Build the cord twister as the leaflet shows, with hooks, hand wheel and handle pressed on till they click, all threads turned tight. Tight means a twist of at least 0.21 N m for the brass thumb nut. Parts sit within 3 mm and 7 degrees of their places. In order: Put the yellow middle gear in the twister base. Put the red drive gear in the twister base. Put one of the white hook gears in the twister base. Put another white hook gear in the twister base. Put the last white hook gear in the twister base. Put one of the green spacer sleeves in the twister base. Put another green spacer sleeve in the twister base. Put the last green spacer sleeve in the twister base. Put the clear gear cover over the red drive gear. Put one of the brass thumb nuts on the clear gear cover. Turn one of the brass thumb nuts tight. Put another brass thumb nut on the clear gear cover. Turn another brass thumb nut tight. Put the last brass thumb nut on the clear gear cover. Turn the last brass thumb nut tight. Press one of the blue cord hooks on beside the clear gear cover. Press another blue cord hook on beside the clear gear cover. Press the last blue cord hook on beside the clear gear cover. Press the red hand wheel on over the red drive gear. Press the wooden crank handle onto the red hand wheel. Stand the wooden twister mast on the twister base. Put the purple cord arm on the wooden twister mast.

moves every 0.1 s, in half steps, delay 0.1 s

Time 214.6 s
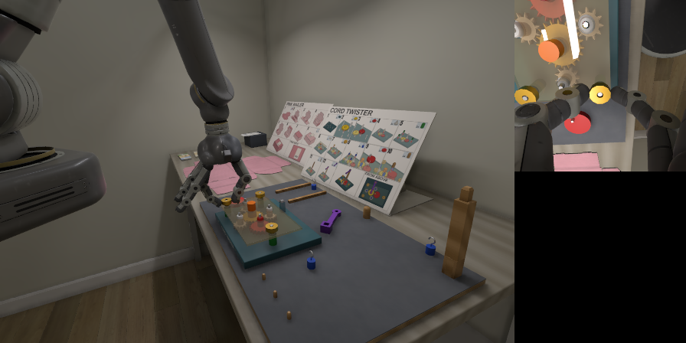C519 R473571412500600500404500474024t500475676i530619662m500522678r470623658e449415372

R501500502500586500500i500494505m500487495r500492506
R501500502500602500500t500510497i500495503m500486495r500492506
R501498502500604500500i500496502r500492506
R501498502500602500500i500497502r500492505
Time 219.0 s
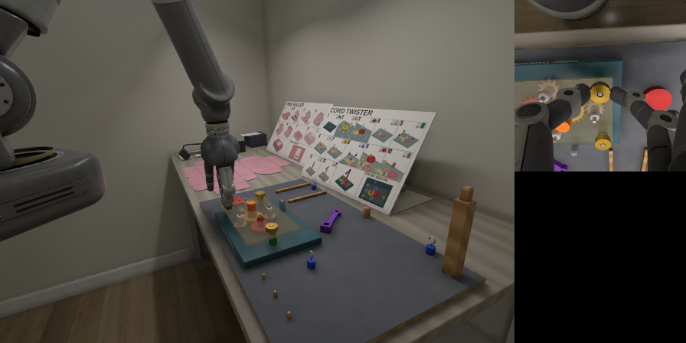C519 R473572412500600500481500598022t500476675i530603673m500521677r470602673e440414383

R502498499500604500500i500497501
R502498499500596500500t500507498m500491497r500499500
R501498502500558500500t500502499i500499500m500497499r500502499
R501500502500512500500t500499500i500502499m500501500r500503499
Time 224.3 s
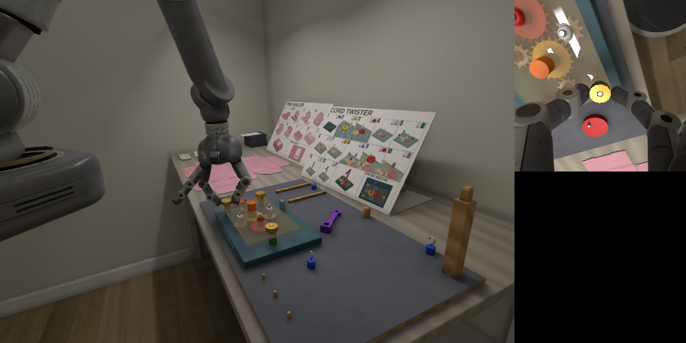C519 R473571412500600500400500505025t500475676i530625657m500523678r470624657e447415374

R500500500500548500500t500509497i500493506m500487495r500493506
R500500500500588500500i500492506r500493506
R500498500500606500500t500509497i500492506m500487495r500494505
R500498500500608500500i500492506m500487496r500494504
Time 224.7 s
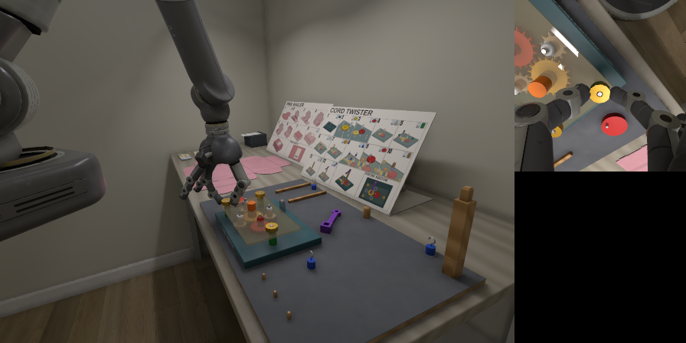C519 R473572412500600500413500549023t500475675i530617663m500521677r470615665e445415377

R500498500500608500500t500509497i500492505
R500498500500608500500i500492505r500498501
R500498500500608500500i500492505r500501499
R500498500500608500500i500492505e470500532
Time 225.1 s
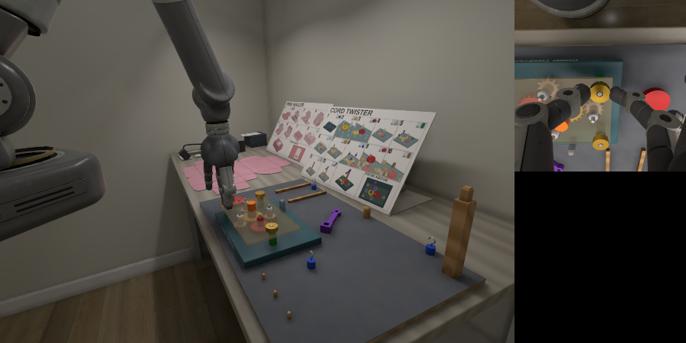C519 R473572412500600500478500598022t500475675i530607669m500521678r470605672e440414382

R500498500500606500500i500492505
R501498502500598500500t500507498i500495503m500490497r500504498
R501498502500562500500t500502499i500502499m500497499r500502499
R500498500500514500500t500499500i500505497m500501500r500501500
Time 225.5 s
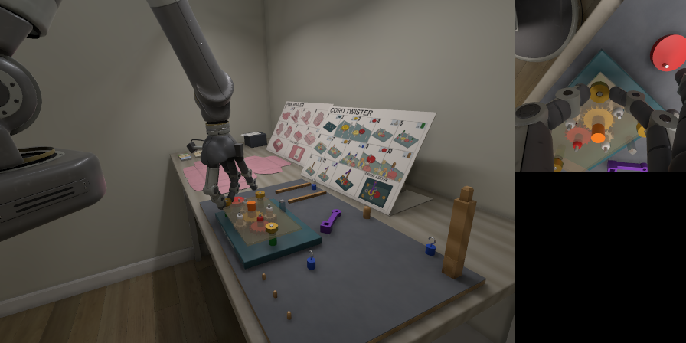C519 R473572412499600500551500586023t500475676i530600674m500521678r470604673e435415388

R500500500500456500500t500498500i500505497m500503500
R500500500500412500500t500498500m500503500
R500500500499394498500r500498501
R500500500499390498500i500503498m500502500r500501500
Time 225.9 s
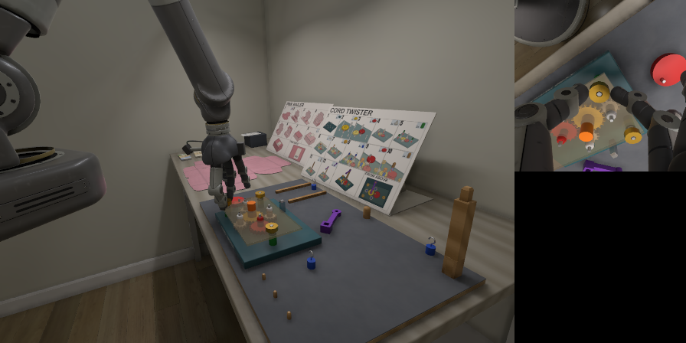C519 R473571412500600500513500599028t500472676i530605671m500524678r470604673e436414386

R498500501500392500500i500505497r500503498
R500500500500392500500i500512492r500513491
R499500498500392500500i500512492m500501500r500513491
R499500498498392501500i500511492r500513490
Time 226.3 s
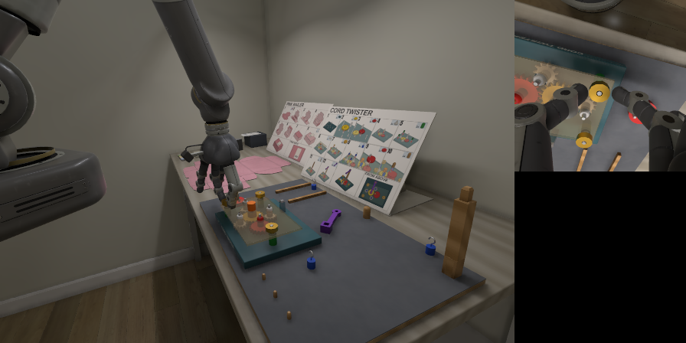C519 R473572412500600500435500576030t500472676i530613666m500525678r470610669e441414380

R500500500500392500500i500508494r500509492
R500500500500400500500t500504500i500507494m500496500r500507493
R499500498500438500500t500505500i500504496
R500500500500480500500m500496500
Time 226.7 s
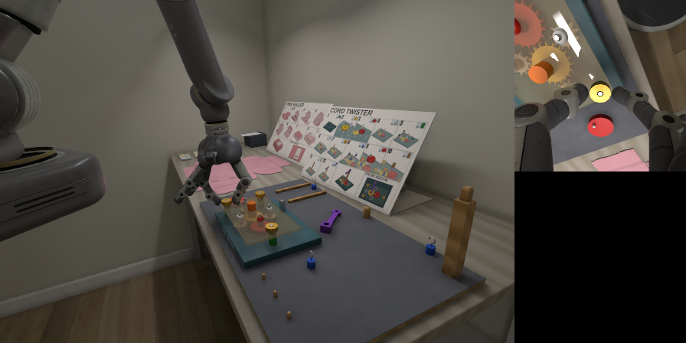C519 R473571412500600500400500509028t500473676i530623658m500524678r470618663e446415375

Rt500502499i500499500m500496499r500506495
R498500501500510500500t500505498i500494505m500491497r500502498
R498500501500548500500t500509497i500493506m500486495r500497502
R500500500500588500500i500492506r500492506
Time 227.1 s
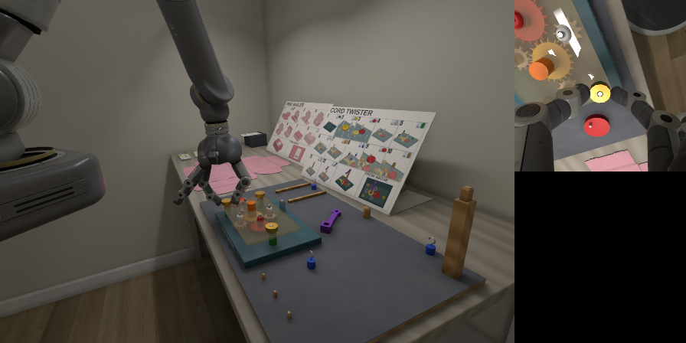C519 R473572412500600500401500513024t500475676i530621660m500522678r470621661e447415374

R501500502500606500500t500510497i500492506m500487496r500492506e475496530
R501498502500608500500i500492505r500492506
R500498500500608500500i500492505r500492505
R500500500500608500500i500492505r500492505
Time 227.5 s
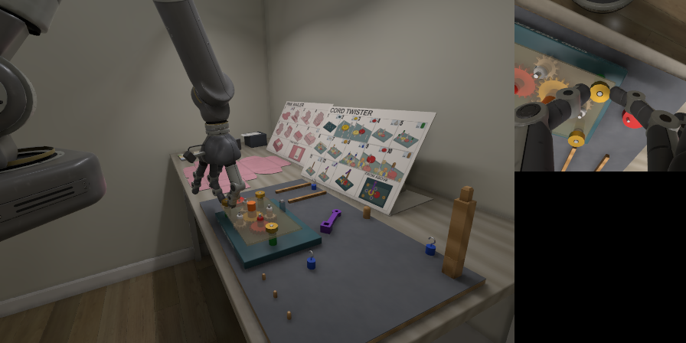C519 R473572412500600500440500580023t500475676i530611667m500521678r470611668e442414380

R500500500500608500500i500492505r500492505
R501498502500608500500i500493504r500492505
R501498502500606500500i500492504
R500500500500598500500t500507498i500495502m500490497r500497501
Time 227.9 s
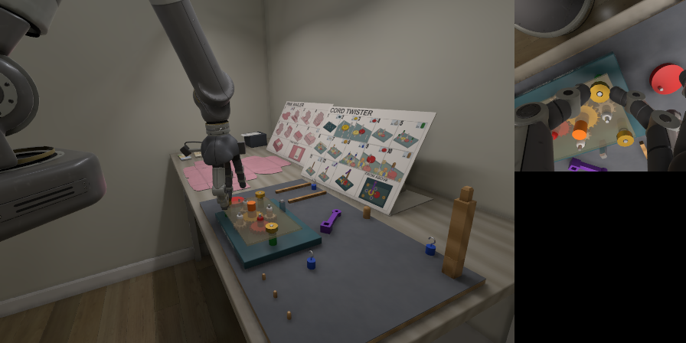C519 R473572412500600500520500598023t500475676i530602672m500521678r470602674e437414385

R500500500500562500500t500503499i500501500m500497499r500502499
R501498502500522500500t500499500i500505498m500501500r500504498
Rt500498500m500502500r500504498
Rt500497500m500503500
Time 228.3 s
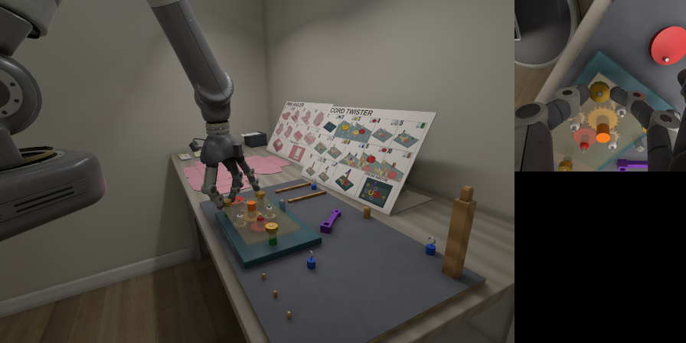C519 R473571412499600500555500583025t500474676i530603672m500523678r470603673e434415388

R500500500i500501499
hold
R500500500500492500500
R500500500500454500500i500509495m500501500r500509494
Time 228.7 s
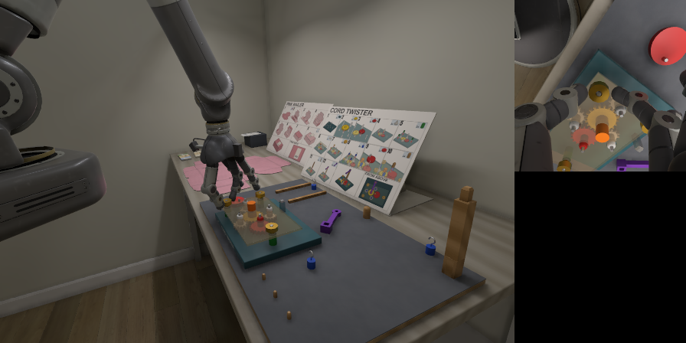C519 R473571412499600500554500584030t500471676i530604671m500525678r470604672e434415388

R500500500500414500500i500513492r500513491
R499500498500396500500i500513491m500501500r500514490
R499500498500392500500i500512491r500512490e517498478
R500500500500392500500i500509493r500509493
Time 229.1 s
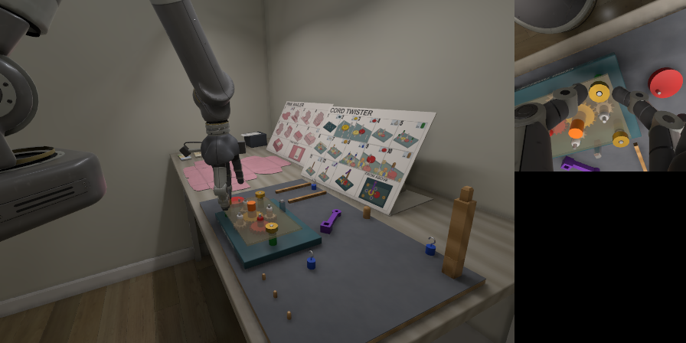C519 R473571412500600500492500600031t500471676i530617663m500526678r470617663e438414384

R498500501500392500500r500506495
R499500498500392500500
R499500498500394500500i500501499
R500500500500394500500r500503497
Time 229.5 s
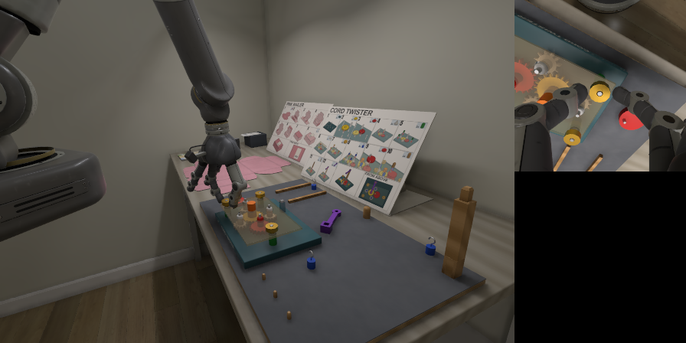C519 R473571412500600500420500560031t500471676i530624658m500526678r470622659e442414379

R500500500500400500500t500504500m500496500r500503497
R500500500500438500500t500505500m500495500
R500500500500478500500t500502500m500498500
R498500501500498500500t500504499i500497502m500493498r500502498
